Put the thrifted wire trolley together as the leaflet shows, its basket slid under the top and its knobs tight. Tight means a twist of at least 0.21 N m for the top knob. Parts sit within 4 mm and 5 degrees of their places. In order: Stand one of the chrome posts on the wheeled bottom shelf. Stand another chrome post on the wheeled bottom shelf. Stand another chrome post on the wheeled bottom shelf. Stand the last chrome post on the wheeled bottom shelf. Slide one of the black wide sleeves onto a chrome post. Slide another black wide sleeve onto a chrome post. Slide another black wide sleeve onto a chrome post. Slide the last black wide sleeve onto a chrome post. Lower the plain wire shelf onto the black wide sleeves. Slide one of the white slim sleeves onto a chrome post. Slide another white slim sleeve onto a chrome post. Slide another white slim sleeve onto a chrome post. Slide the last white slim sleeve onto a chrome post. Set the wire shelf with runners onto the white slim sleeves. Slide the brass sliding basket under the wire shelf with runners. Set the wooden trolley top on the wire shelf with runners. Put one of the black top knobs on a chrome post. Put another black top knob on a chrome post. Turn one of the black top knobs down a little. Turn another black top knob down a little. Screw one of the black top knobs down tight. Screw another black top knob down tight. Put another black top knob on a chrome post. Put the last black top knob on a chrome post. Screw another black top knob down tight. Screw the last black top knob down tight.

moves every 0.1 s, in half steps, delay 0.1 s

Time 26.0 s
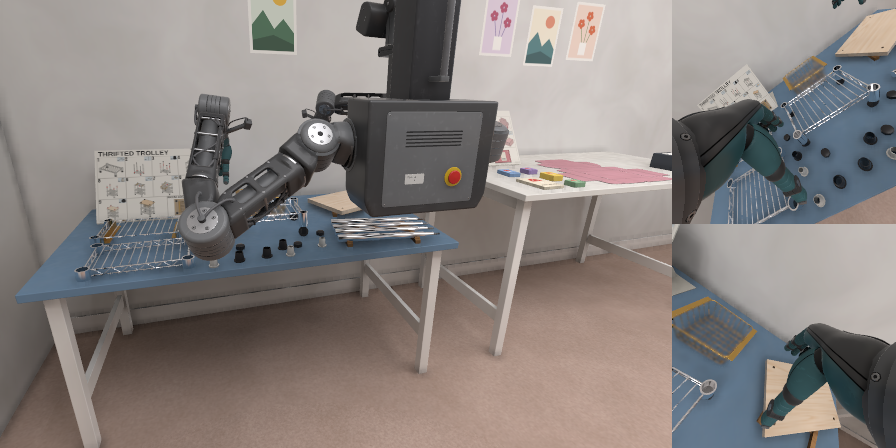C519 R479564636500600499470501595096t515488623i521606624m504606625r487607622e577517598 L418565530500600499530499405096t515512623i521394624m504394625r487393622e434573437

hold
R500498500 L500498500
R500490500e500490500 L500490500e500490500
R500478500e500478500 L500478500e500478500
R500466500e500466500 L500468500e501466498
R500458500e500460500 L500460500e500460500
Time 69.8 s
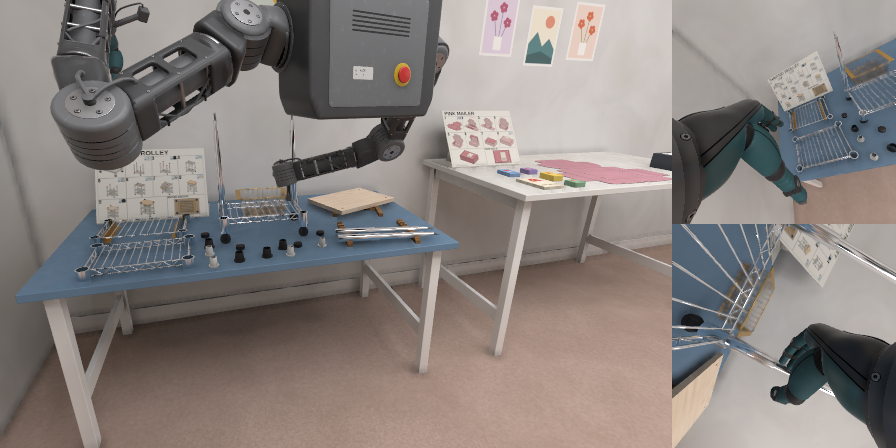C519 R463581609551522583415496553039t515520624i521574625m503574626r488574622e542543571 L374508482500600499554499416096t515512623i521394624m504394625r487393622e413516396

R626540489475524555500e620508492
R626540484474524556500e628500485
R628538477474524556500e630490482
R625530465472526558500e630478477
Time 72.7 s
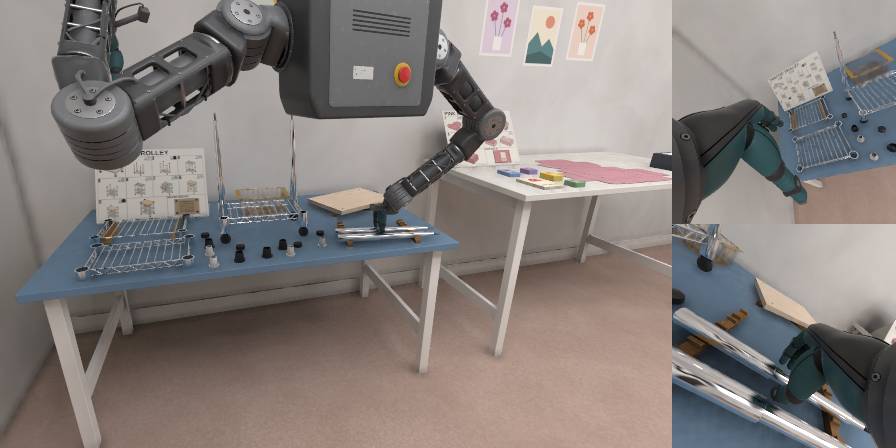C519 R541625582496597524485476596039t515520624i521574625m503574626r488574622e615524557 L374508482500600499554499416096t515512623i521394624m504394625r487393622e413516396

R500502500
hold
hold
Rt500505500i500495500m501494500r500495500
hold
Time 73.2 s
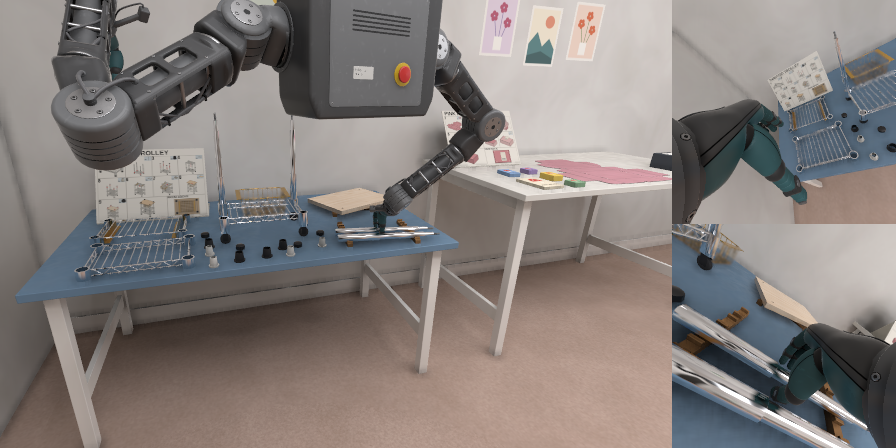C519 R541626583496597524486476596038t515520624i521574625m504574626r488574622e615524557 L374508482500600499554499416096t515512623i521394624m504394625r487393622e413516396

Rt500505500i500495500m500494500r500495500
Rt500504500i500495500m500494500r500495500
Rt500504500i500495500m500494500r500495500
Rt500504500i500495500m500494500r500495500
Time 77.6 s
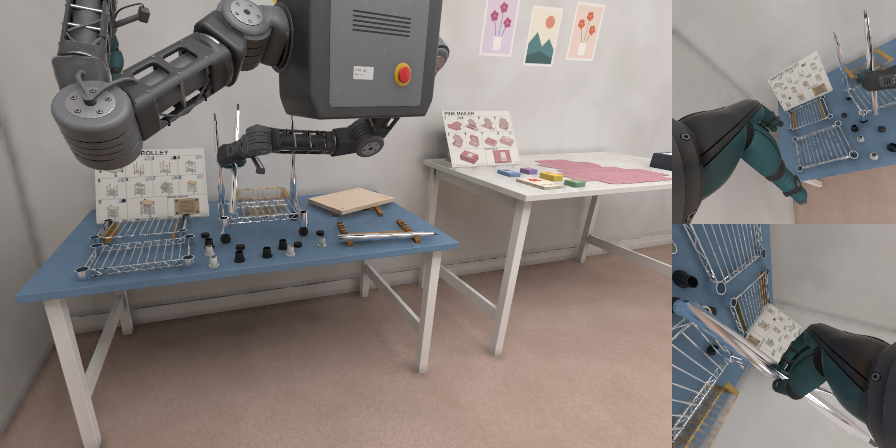C519 R411563569489543590401506485015t516531624i520561625m505561625r488560621e522538568 L374508482500600499554499416096t515512623i521394624m504394625r487393622e413516396

R438492505512476483500e450448518
R470498504506486492500t498522492i500488496e474466514
hold
R500500500
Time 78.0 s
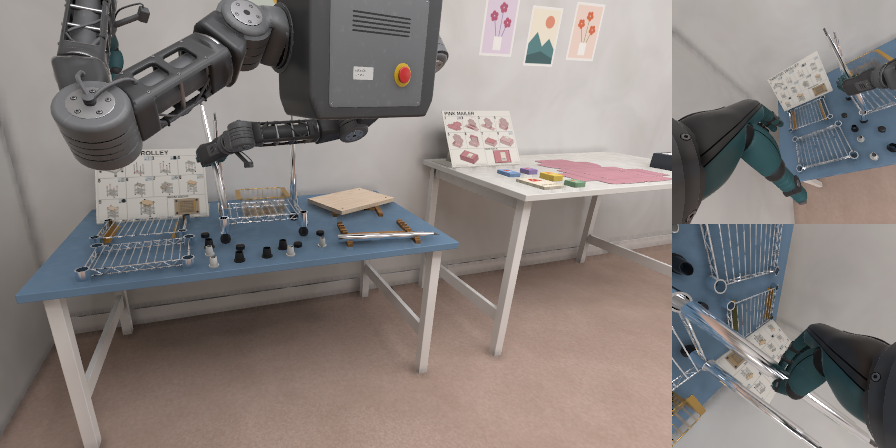C519 R396561570477534591407521469015t516531624i521561625m505561625r488560621e511528570 L374508482500600499554499416096t515512623i521394624m504394625r487393622e413516396

R500500500497500500500
hold
hold
hold
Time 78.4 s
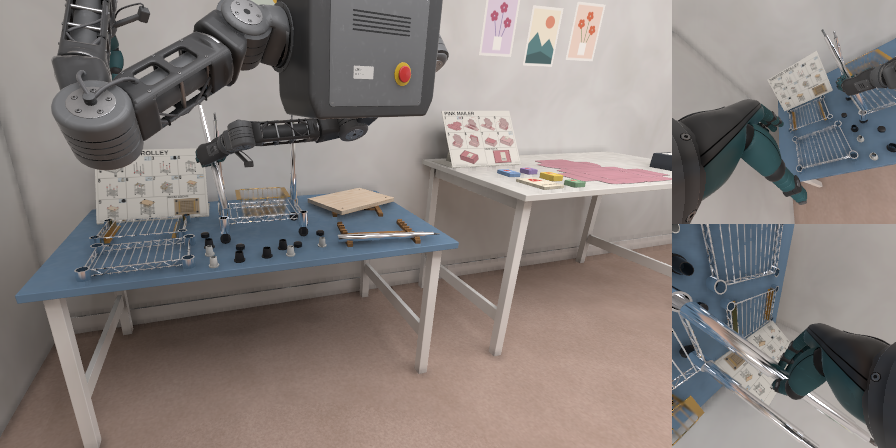C519 R396561570477535591408521468015t516531624i521561625m505561625r488560621e511527570 L374508482500600499554499416096t515512623i521394624m504394625r487393622e413516396

R496508496500500497500
R490516493502498493500
R483528488502496490500
R480532491502496490500
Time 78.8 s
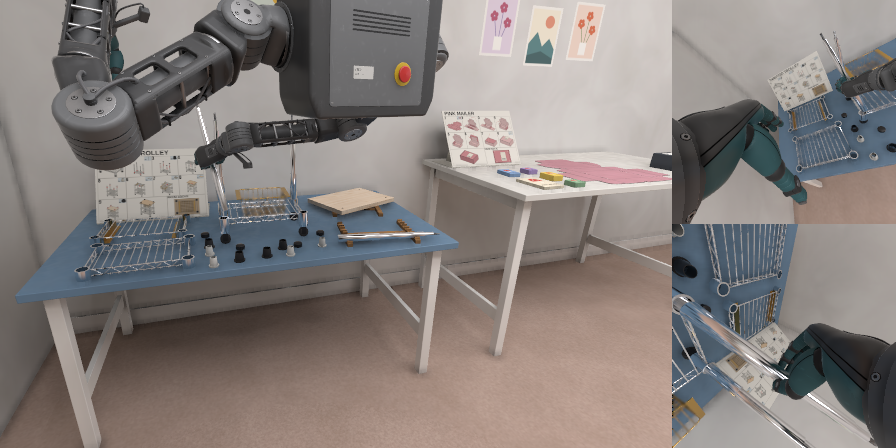C519 R395563569477535591409524467015t516531624i521561625m505561625r488560621e510527569 L374508482500600499554499416096t515512623i521394624m504394625r487393622e413516396

R483532497502496493500
R487526504501498496500
R489520508t497522492m500493497
R490512507
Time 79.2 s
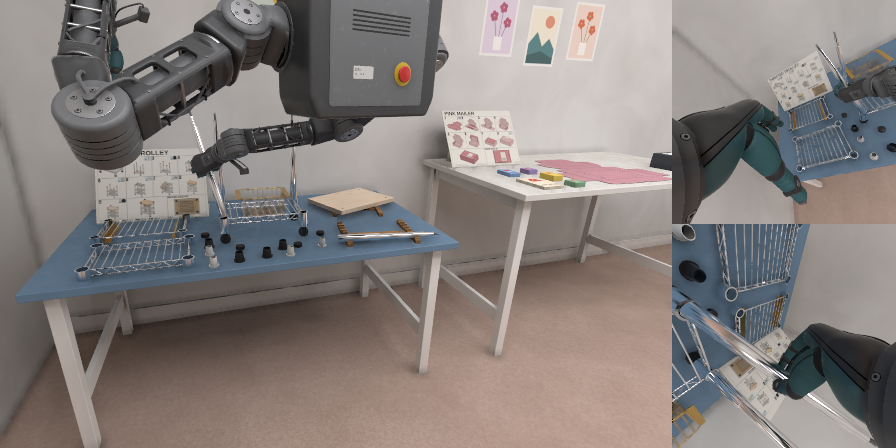C519 R392570569477535591410529466015t516531624i521561625m505561625r488560621e507527566 L374508482500600499554499416096t515512623i521394624m504394625r487393622e413516396

R497506503504500507500
R507500493510500513500
R519498482517500517500
R527494474519500520500
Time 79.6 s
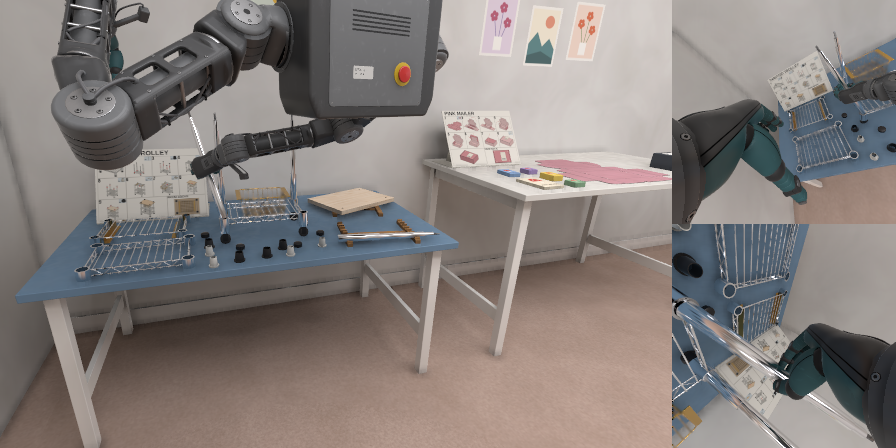C519 R392570569475530592409525467015t515531624i521561625m504561625r488561622e507528564 L374508482500600499554499416096t515512623i521394624m504394625r487393622e413516396

R532496472521500522500e533540488
R533498471519500523500e539548477
R533502471519500523500e539548471
R532500469521500522500e533540471
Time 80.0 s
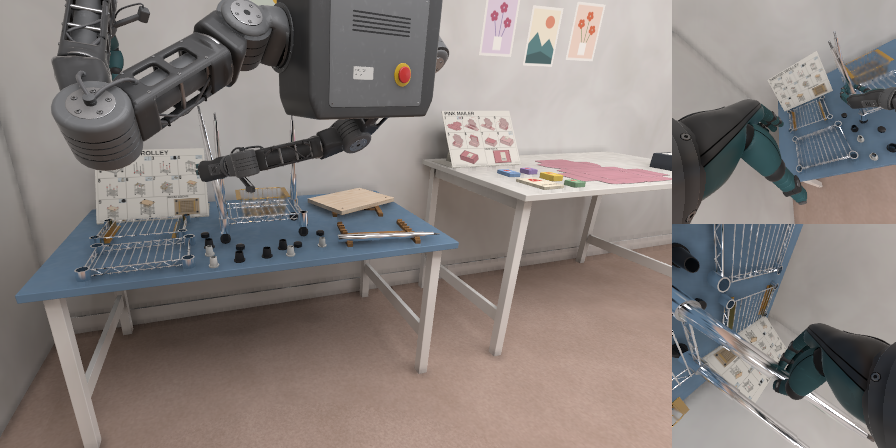C519 R398569563472514595406515470015t515531624i521561625m504561625r488561622e513535562 L374508482500600499554499416096t515512623i521394624m504394625r487393622e413516396

R524502476517500517500e526532475
R517500483511500511500e519522482
R509500492
R503500497
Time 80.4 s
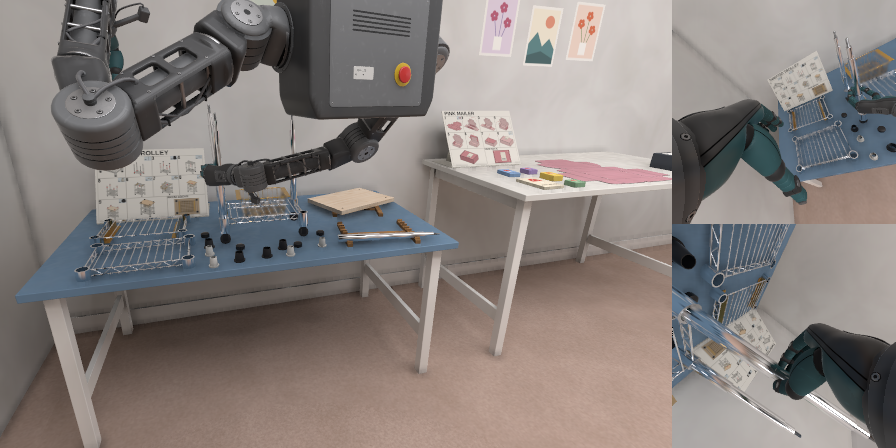C519 R402569559471502596405508471015t515531624i521561625m504561625r488560622e519542557 L374508482500600499554499416096t515512623i521394624m504394625r487393622e413516396

hold
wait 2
R500502500
R501508499
R503520497
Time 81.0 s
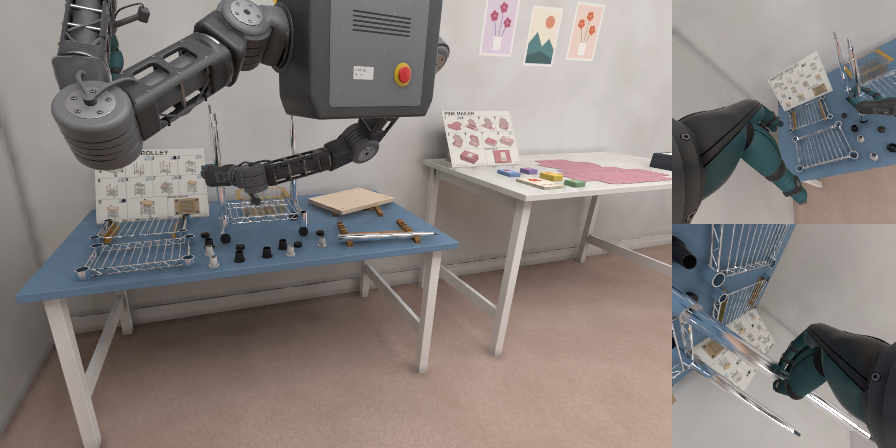C519 R402570559471501596405508471015t515531624i521561625m504561625r488560622e519542557 L374508482500600499554499416096t515512623i521394624m504394625r487393622e413516396

R503528497
R503534497
R501534499
R501528499
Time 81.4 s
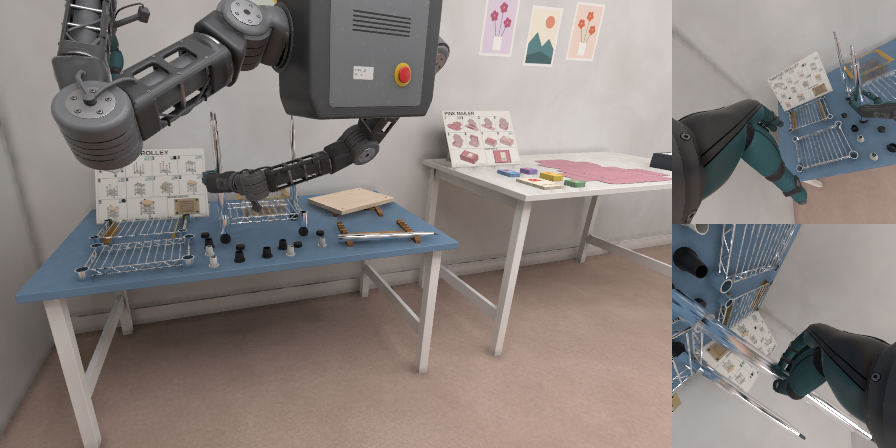C519 R403575558471501596405508471015t515531624i521561625m504561625r488560621e519543555 L374508482500600499554499416096t515512623i521394624m504394625r487393622e413516396

R501520499e503508486
R501512499
hold
hold
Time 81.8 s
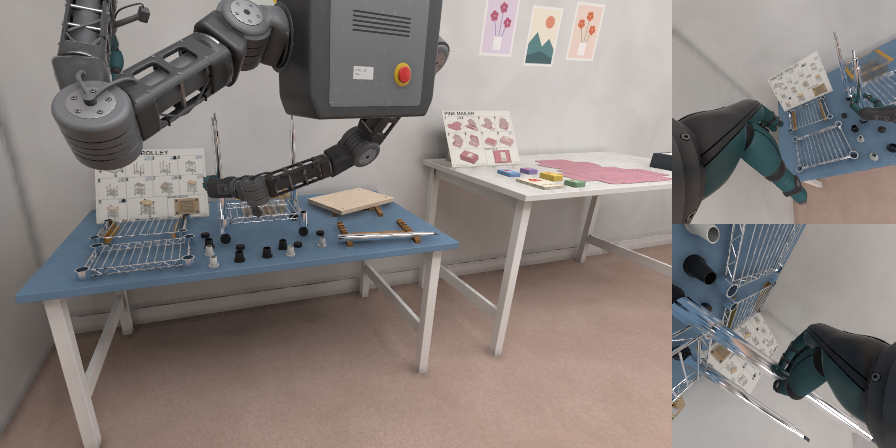C519 R403578558472501596404508472015t515531624i521561625m504561625r488560621e519544552 L374508482500600499554499416096t515512623i521394624m504394625r487393622e413516396

hold
hold
R500500500500500500500
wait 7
Rt499516495i500492497m500495498r500498499
R500502497t499505499i500498500m500498500r500499500
R500504497t500499500i500501500m500501500r500501500
Rt500497500i500503500m500504500r500504500
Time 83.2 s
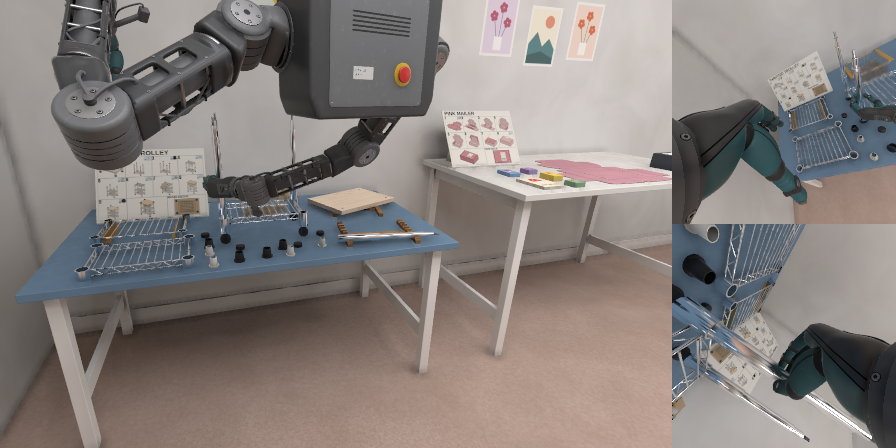C519 R403579558471501596404508471017t515530625i521562625m504561625r488560622e519544553 L374508482500600499554499416096t515512623i521394624m504394625r487393622e413516396

Rt500495500i500505500m500506500r500506500
Rt501490499i500511500m500511500r500511500
Rt500492500i500509500r500510500
Rt500496500
